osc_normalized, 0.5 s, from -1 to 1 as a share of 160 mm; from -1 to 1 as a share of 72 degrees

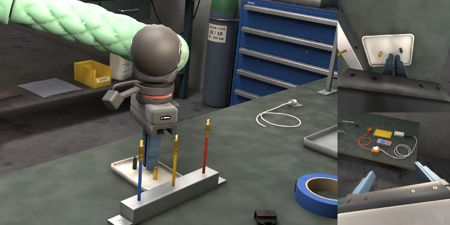R 869 -27 1157, 38 68 -63, 92 -31 22, 110. L 467 792 821, 0 0 -100, -88 -47 0, 7. Camera 1296 868 1220, -94 -5 -34, -8 99 6

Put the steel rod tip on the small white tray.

[0.000, 0.000, 0.000, 0.000, 0.000, 0.000, -1.00, 0.000, -0.001, -0.004, -0.006, 0.002, 0.000, 0.67]
